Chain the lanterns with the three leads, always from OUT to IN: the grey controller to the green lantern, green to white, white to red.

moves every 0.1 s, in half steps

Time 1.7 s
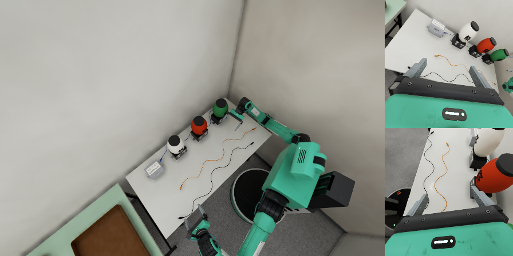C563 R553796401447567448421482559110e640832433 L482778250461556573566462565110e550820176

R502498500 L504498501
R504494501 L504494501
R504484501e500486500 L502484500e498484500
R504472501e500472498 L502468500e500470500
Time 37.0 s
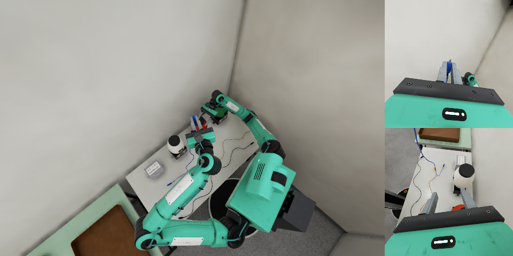C563 R499761391447567448421483559059e594791416 L493659340475512596597500525011e445692231

L545614495469506493500
L540616490469506493500
L533616485469504493500
L529616480467502493500
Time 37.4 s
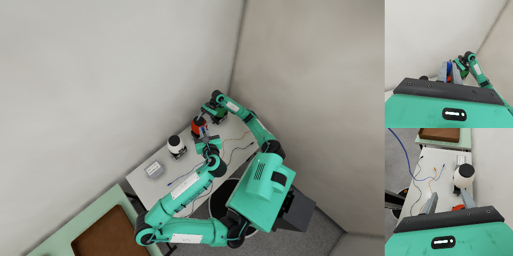C563 R499761391447567448421483559059e594791416 L502683339479535592598500522011e444695234

L528616478469502493500e495514509
L528618478469502493500
L526616478471502493500
L525616480471502493500
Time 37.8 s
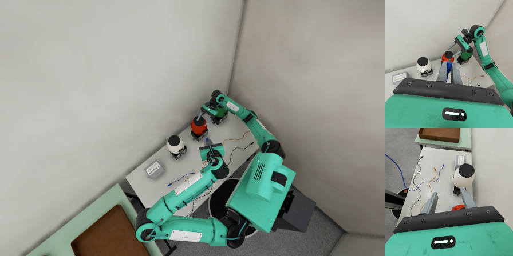C563 R499761391447567448421483559059e594791416 L507708335483555582598501520011e443698237

L527616484473502494500
L526616486473502494500
L524616486475502494500
L524616486474502496500e492530539
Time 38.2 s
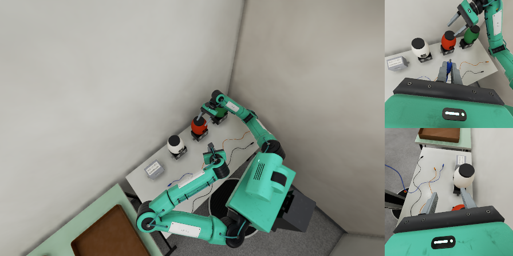C563 R499761391447567448421483559059e594791416 L513733332486570570598500519011e442704245

L526614488476502496500
L526614490476502496500
L526614492478504497500
L523614493481502495500
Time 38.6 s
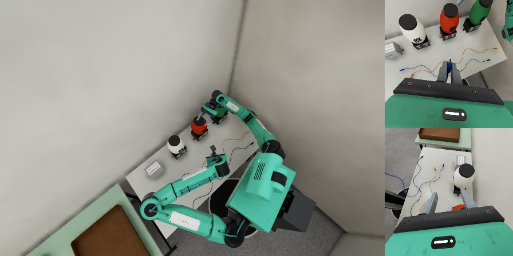C563 R500761391447567448421483559059e594791416 L518758330490582557599501517011e441711256

L523614495481502495500
L525612496482502497500
L525612498484502498500
L524612500484502498500
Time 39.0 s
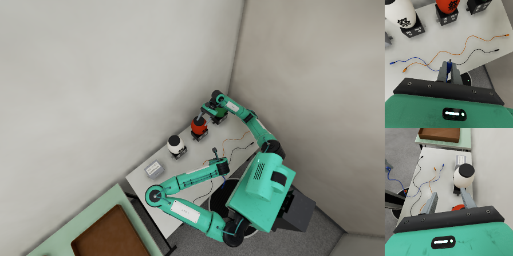C563 R499761391447567448421483559059e594791416 L523782330492589546599500516011e442724268

L522612503484502498500
L521610505484502498500
L521610509486502498500
L520610513486502498500
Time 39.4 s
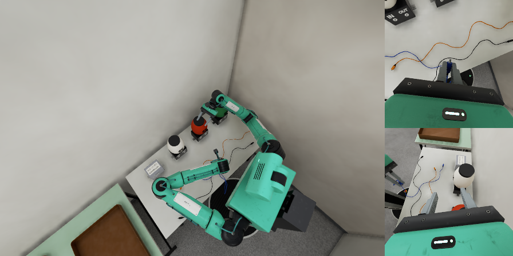C563 R499761392447567448421483559059e594791416 L527806332495593535599500514011e446738278

L519610519484502498500
L518608525484502498500
L515604533484502498500
L514600543484502498500
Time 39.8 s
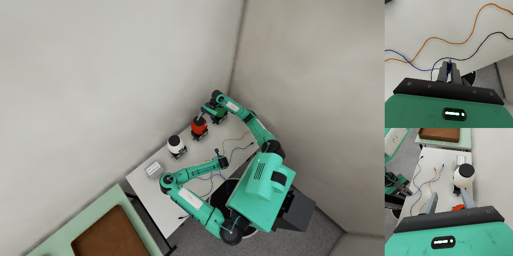C563 R499761392447567448421483559059e594791416 L531829338497597524599500512011e451753287

L510592554484502498500
L504584565486502498500
L500566581486500498500
L494552592486500498500
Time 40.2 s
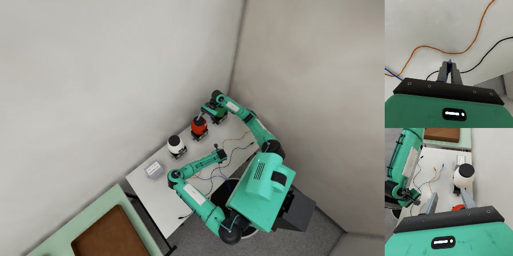C563 R499761392447567448421483559059e594791416 L533846349498599514599500511011e460763295

L491540600488500498500
L488536601490500498500
L488536593492500499500
L489536581492500501500
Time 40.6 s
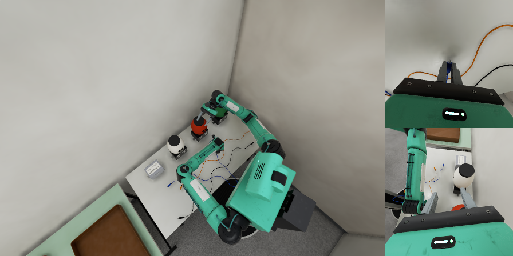C563 R499761392447567448421483559059e594791416 L531857373500600503599500511011e473769304

L493534558494500501500
L497528534498500500500
L496516512
hold
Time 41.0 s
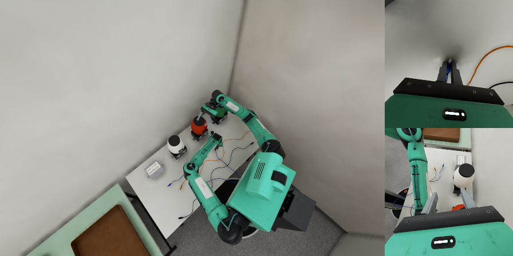C563 R500761392447567448421483559059e594791416 L530863381500600500599500511011e481774308

hold
L500496498
hold
hold
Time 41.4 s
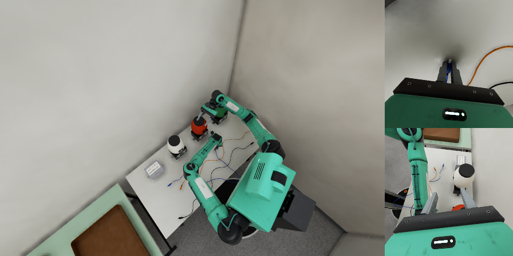C563 R499761391447567448421483559059e594791416 L529863381500600500599500511011e481774308

L498498500
hold
hold
hold
L500500498
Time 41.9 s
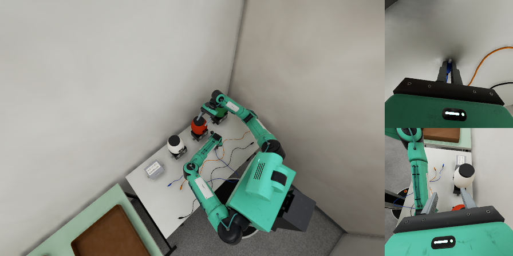C563 R499761391447567448421483559059e594791416 L529863382500600500599500511011e481774308

L500504498
L500508498
L500510498
L500498498
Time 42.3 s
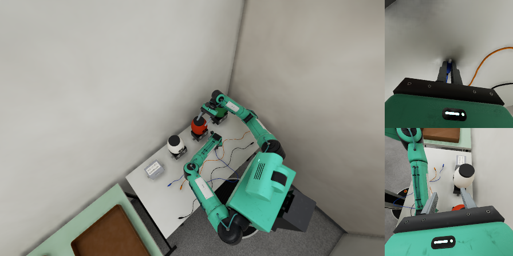C563 R499761391447567448421483559059e594791416 L529864382500600500599500511011e482775308

hold
hold
hold
hold
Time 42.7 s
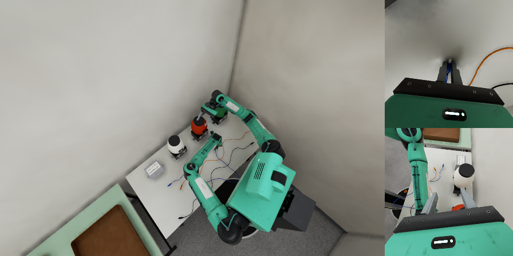C563 R499761392447567448421483559059e594791416 L529864382500600500599500511011e481775308

hold
L501498496500500500540
L501498496500500500540
L500498498500500500536
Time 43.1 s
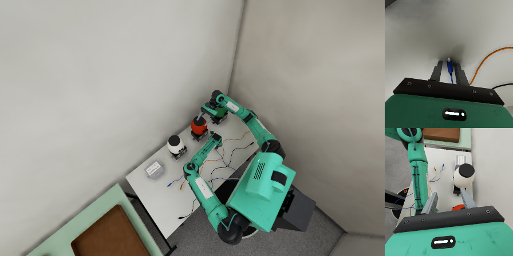C563 R499761391447567448421483559059e594791416 L529864382500600500599500511043e481775308

hold
hold
hold
hold
hold
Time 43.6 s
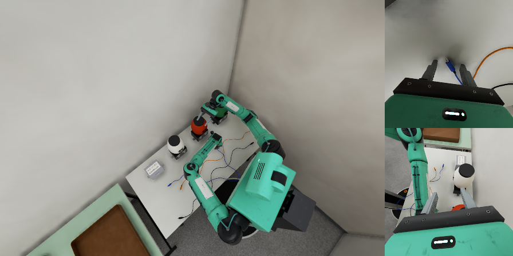C563 R499761391447567448421483559059e594791416 L529864382500600500599500511058e481775308

L491476491502494500500
L480452483504488501500
L464440470508478501500
L450444460512468502500
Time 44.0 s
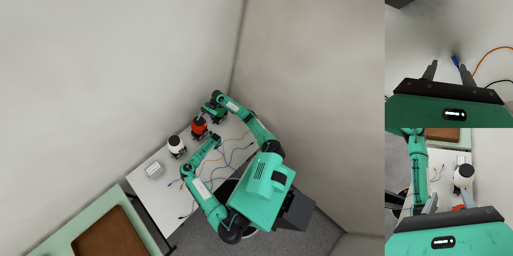C563 R500761392447567448421483559059e594791416 L525856379499600503598500520058e474770305

L442456455514464504500
L441468452514464504500e437470452
L441480452511462506500
L441486452511462506500
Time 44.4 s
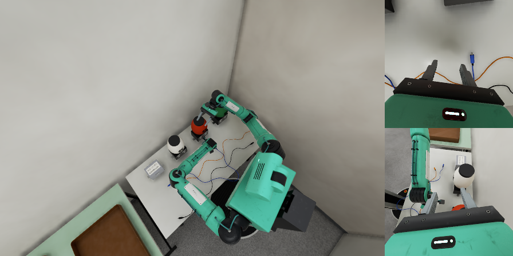C563 R499761391447567448421483559059e594791416 L514849371495599511591500542058e460764294

L441492452511462508500
L439496452511462508500
L437498452511464508500
L437498450509464509500
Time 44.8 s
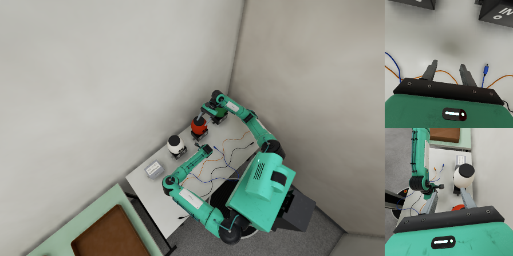C563 R499761391447567448421483559059e594791416 L500848360485597517574500567058e451763283

L437498450508462511500
L439496450508462511500
L439496450508462511500
L437498450506462511500
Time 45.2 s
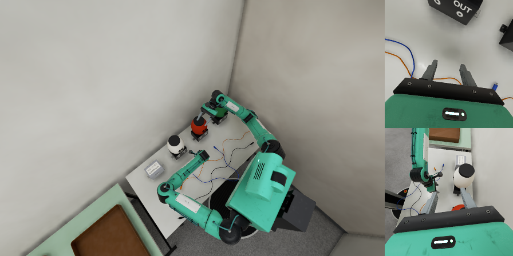C563 R499761391447567448421483559059e594791416 L486848350472595517553500585058e445763274

L437498448506462511500
L437498448504462513500
L440498446504464513500e485498465
L437496448502464512500e485496465
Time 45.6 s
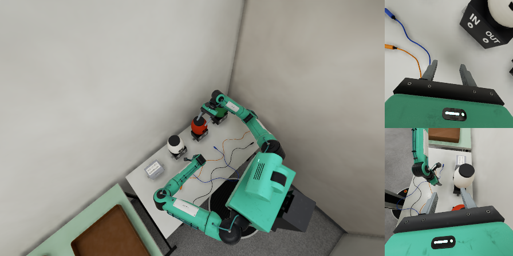C563 R499761391447567448421483559059e594791416 L473848340461591511528500596058e441763265

L438496446502462512500e487500466
L440496446502462512500e489500468
L440498446500462512500
L438496446500462512500
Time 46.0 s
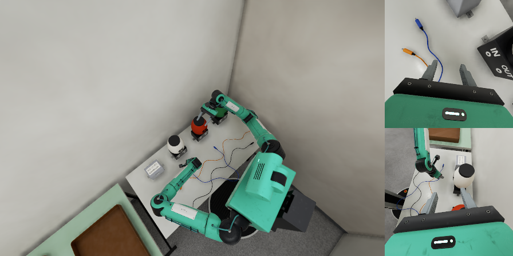C563 R499761391447567448421483559059e594791416 L460847329451587500500500600058e438762258

L440498444500462512500
L440498444498462514500
L440502444496462514500
L440504444496462512500
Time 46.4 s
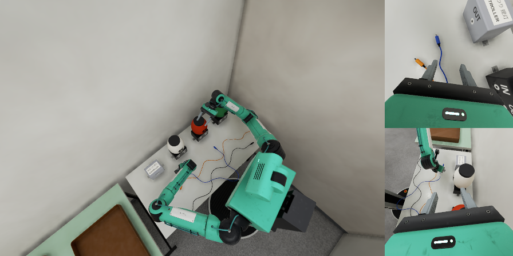C563 R499761391447567448421483559059e594791416 L447847318445582485473500596058e436764251

L442510442496462512500
L442516442496462512500e498510484
L445526447494464511500
L450532454495468509500
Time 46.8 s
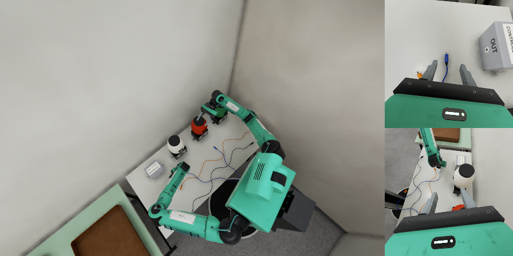C563 R499761391447567448421483559059e594791416 L434851306445577467448500585058e436766246

L467534465495476505500
L479530477497486504500
L492518489499494504500
L497504495500498502500
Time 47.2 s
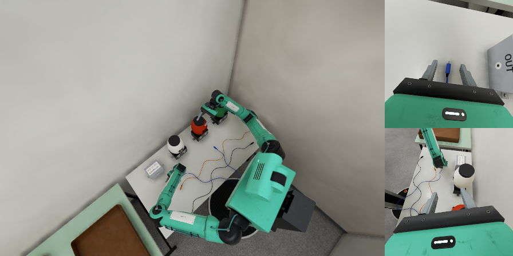C563 R499761391447567448421483559059e594791416 L429857301448574458438500578058e437770245

hold
hold
L502500498500500500466
L502502500500502500500
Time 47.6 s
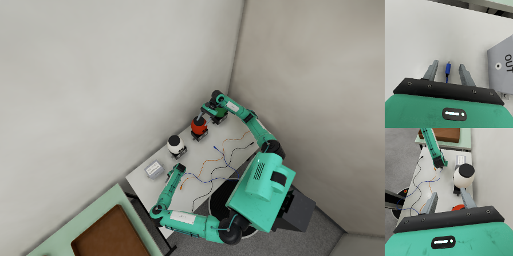C563 R499761391447567448421483559059e594791416 L429858301448574458437500578043e437770245

L504506503
L504508503500502500500
L504508503500502500500
L502508500
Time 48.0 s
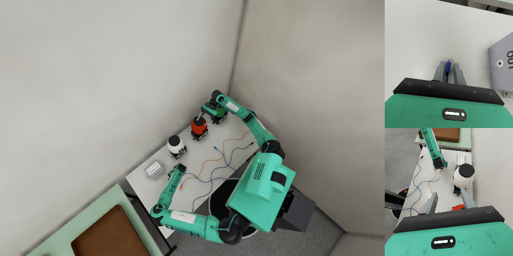C563 R499761391447567448421483559059e594791416 L429859302447574459439500579024e437771247

L502508498
L500510498
L500510500
L500510498
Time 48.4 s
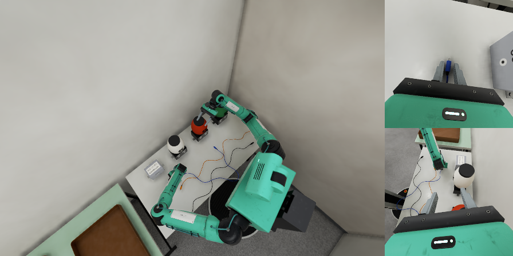C563 R499761391447567448421483559059e594791416 L429862302447574459439500579024e438772247

L500510498
L500510498
L500498498
hold
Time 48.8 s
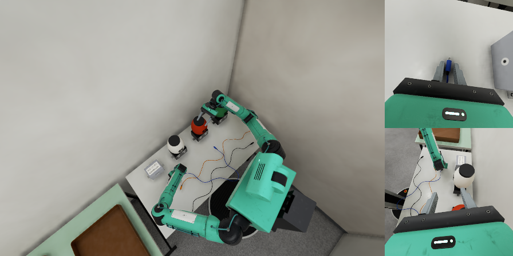C563 R500761391447567448421483559059e594791416 L430862302447574459439500579024e438773247

hold
hold
hold
hold
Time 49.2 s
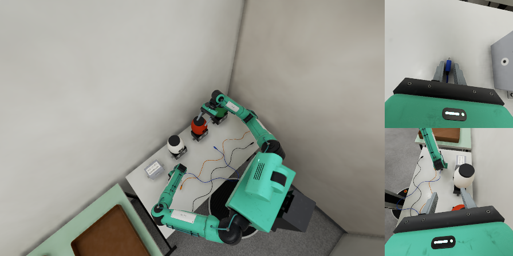C563 R499761391447567448421483559059e594791416 L429862302447574459439500579024e438773247

L502500498500500500476
hold
L500500500502502500500
hold
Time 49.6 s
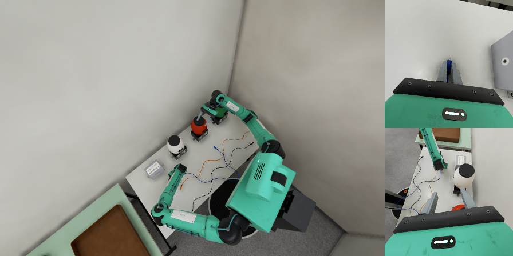C563 R499761391447567448421483559059e594791416 L430862302447574459439500579011e438773247

hold
hold
L498474498500504500500
L496450497500510500500
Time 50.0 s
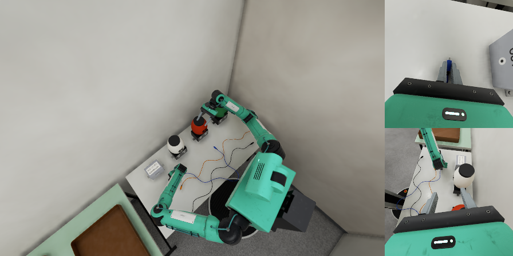C563 R499761392447567448421483559059e594791416 L429859302446574461441500581011e438772246

L494432499500520500500
L492430497500532500500
L490444496500538500500
L490464496500540500500
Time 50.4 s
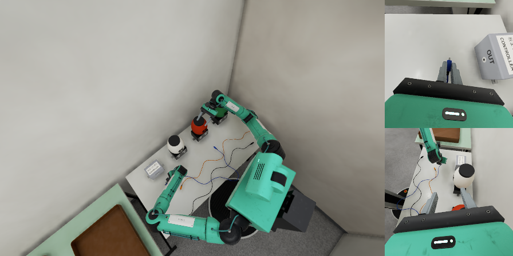C563 R499761391447567448421483559059e594791416 L427847302438574474461500592011e434762239

L492480499500540500500e491466468
L492488497500540500500e493470469
L492494499500540500500e495476469
L492496499500540500500
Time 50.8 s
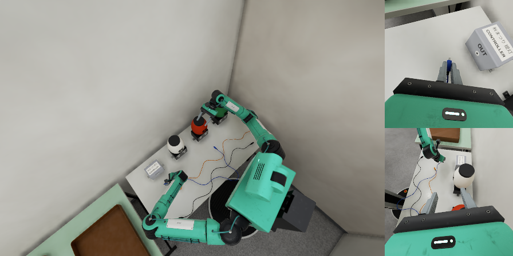C563 R499761391447567448421483559059e594791416 L426845302434574491486500599011e432756232

L492498499500540500500
L494500499500540500500
L494502501500540500500
L494504501500540500500e501496452
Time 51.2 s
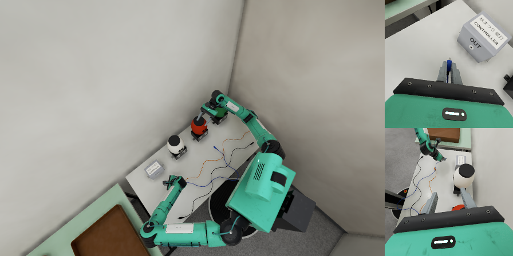C563 R499761391447567448421483559059e594791416 L424845303434574512519500598011e432752224

L494506501502540500500e505508444
L492506501502540500500
L491510503500540500500e505502452
L489510506500540500500e509514453
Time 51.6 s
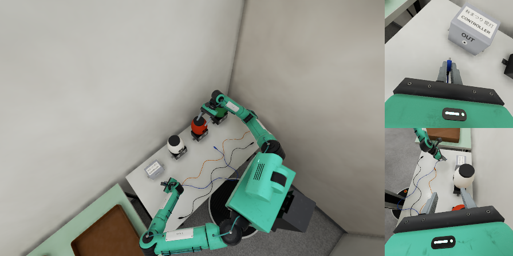C563 R499761391447567448421483559059e594791416 L422848303441575531546500589011e433753213

L486512510500540500500
L481514515502540500500
L473516528502538500500
L464518535500534500500
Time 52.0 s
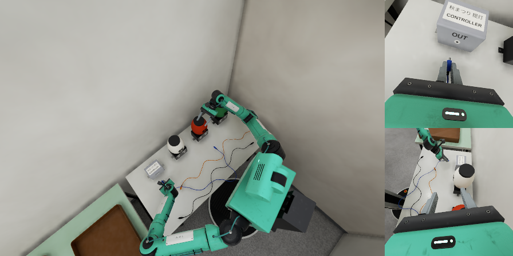C563 R499761391447567448421483559059e594791416 L418851307450574545567500574011e434754208

L464514537500524500500
L473508532500512500500
L485504516500504500500
hold
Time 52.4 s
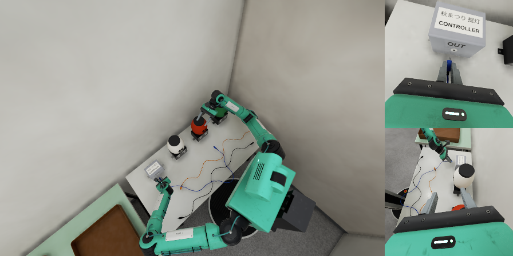C563 R499761391447567448421483559059e594791416 L412853313456574550575500566011e433753213

L502498498
hold
hold
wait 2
L502500500
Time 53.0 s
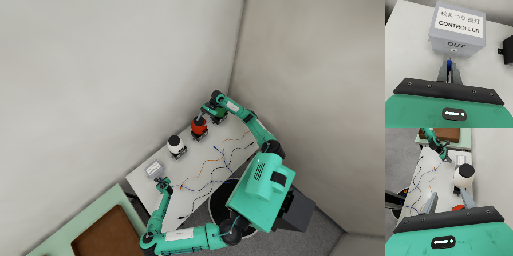C563 R499761391447567448421483559059e594791416 L412853313456574550575500566011e433753213

hold
hold
hold
L500498510500500502500
L499500522
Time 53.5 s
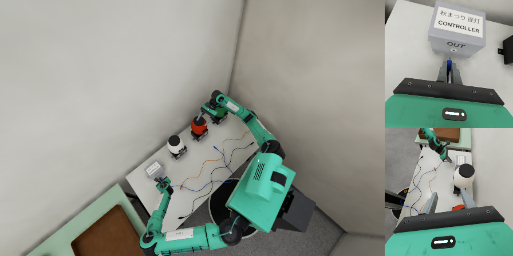C563 R499761391447567448421483559059e594791416 L412854314456574550575500566011e433753214

L494500525
L489498521
L488496514
L491498509
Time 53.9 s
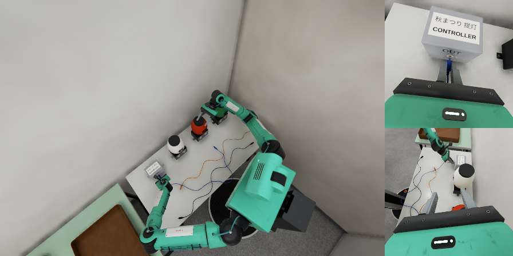C563 R499761391447567448421483559059e594791416 L410854319456574550575500566011e432753218

L493498507
L493498507
L493498509
L490496511
